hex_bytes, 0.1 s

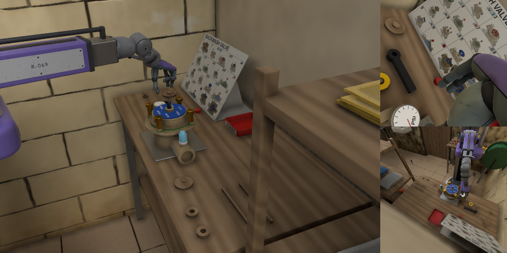R -126 523 1260, 2 100 -1, 61 0 80, 56, tips 15 12 122, 24 82 123, 6 84 123, -9 32 78, -19 32 71. Base. Camera 694, -2 49 87, 100 4 0

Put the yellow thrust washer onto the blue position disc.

8EC8968A380A80C76E70780078180E80D83680080083C80D80080B82580080D819800800800
